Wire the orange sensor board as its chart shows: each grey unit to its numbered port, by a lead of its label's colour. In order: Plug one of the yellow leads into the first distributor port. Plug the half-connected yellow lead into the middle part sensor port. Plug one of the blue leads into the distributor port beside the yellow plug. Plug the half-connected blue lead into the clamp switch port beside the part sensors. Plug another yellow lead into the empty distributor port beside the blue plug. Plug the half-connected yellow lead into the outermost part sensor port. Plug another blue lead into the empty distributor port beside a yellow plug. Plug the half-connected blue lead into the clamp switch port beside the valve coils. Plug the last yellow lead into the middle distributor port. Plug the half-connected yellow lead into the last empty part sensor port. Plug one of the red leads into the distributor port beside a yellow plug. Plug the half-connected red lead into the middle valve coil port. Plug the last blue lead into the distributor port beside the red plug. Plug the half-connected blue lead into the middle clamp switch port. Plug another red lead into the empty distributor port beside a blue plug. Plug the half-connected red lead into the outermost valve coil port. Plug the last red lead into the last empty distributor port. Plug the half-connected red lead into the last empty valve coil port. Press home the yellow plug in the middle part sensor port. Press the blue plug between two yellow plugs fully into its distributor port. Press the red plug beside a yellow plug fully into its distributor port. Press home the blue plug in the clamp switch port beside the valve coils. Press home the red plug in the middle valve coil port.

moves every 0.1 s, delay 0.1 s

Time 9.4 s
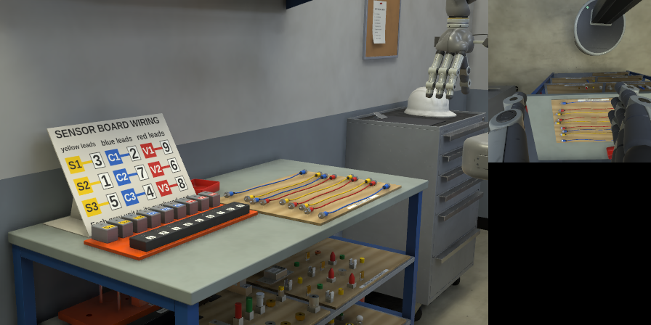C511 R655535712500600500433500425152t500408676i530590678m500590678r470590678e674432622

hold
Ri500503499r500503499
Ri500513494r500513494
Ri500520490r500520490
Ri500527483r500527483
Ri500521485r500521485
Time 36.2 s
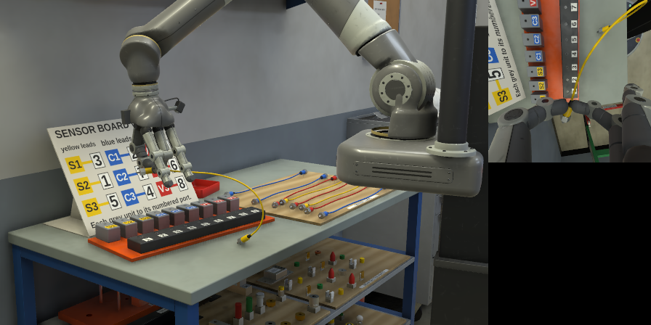C511 R449576608511599508565499424004t500485658i530605672m500513660r470608671e524455614

R496521499522498478500e450551456
R497519499522499478500
R497520499521499479500
R497523499519499481500
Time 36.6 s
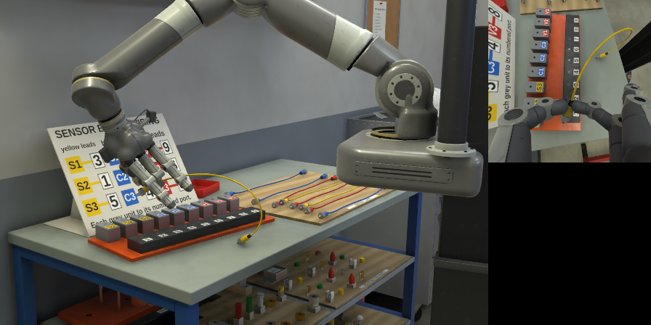C511 R448585608541583537568499426004t500485658i530605672m500513660r470608671e503477598

R498526499517499484500
R500526499512499490500
R501524500
R501518502502500499500t500508495m500487492
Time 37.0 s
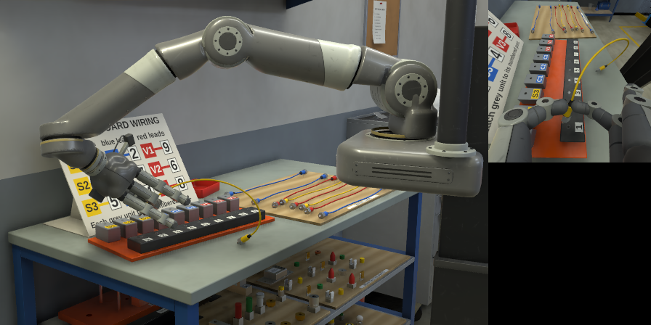C511 R447596608558561554568499427004t500486658i530605672m500513660r470608671e492503582

R500513501t500506497m500491495
R499509499t500505497m500492496
R500505499500499501500
R500502501m500492496
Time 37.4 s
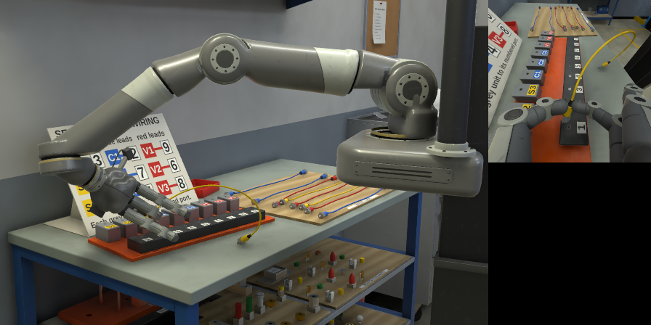C511 R447602608559560555568500427004t500485658i530605672m500513660r470608671e491510581

R500500501
hold
hold
hold
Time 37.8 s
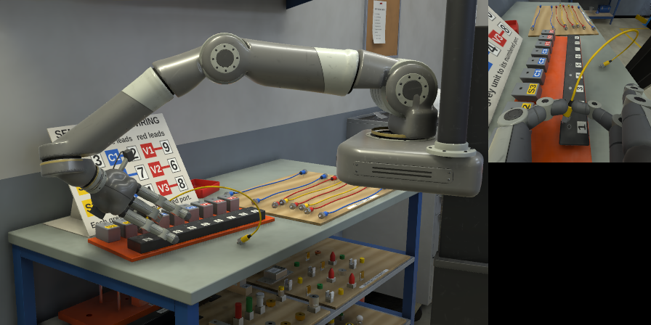C511 R447603608558560555569500428005t500485658i530605672m500513660r470608671e491510581

R500500500500500499500
R500502498502500497500
R500504495505500495500
R500505493506499494500i500503498e498531490
R500504494505500495500e497528499
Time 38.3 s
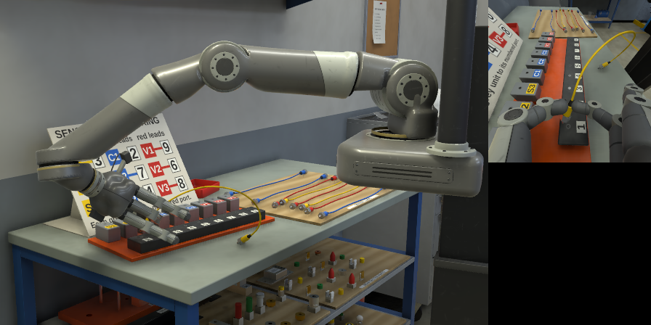C511 R447603607560556557569500428005t500485658i530605672m500513660r470608671e491515578

R500503498t500506497m500490495
R500503500t500507496m500488494
R499502499501500500500t500505497m500492496e500506504
R500503499
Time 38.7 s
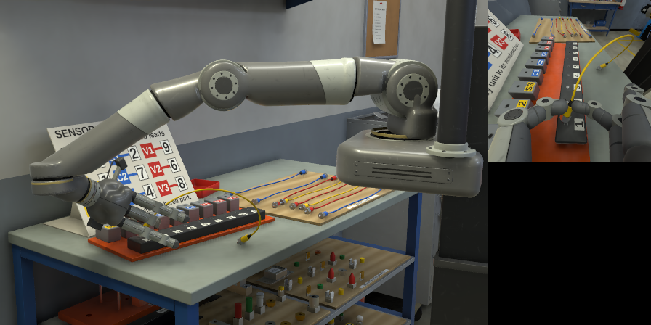C511 R447605606562551559569500428004t500485658i530605672m500513660r470608671e490523578

hold
hold
hold
hold
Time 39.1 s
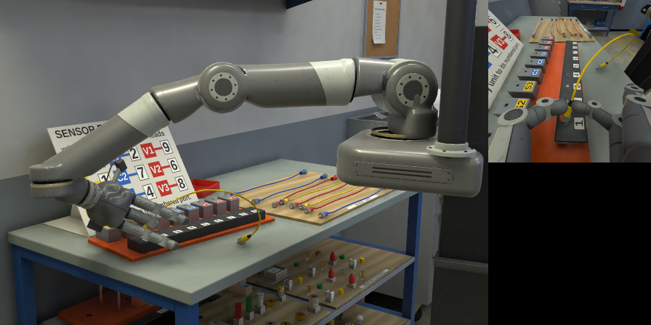C511 R447606605562550560569501428005t500485658i530605672m500513660r470608671e490525579

R500495500
R500491501
R501492503498500502500
R502495505496500504500
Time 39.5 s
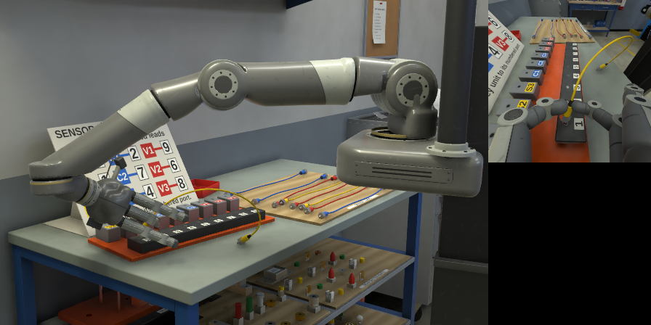C511 R447604605562551560569501428005t500485658i530605672m500513660r470608671e490523579

R501497506495499505500
R501500504495500504500
R501500502497500503500
R501500502498500502500
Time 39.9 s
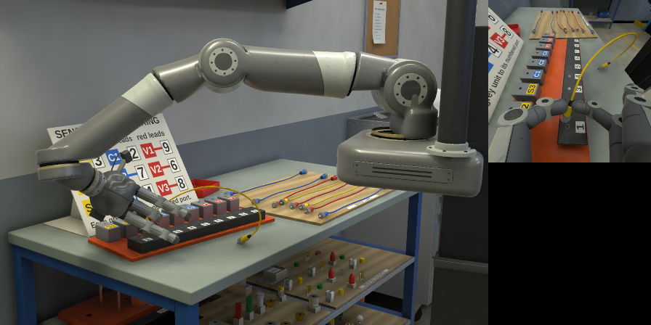C511 R448603607559558557569500428005t500485658i530605672m500513660r470608671e490513586

hold
hold
hold
hold
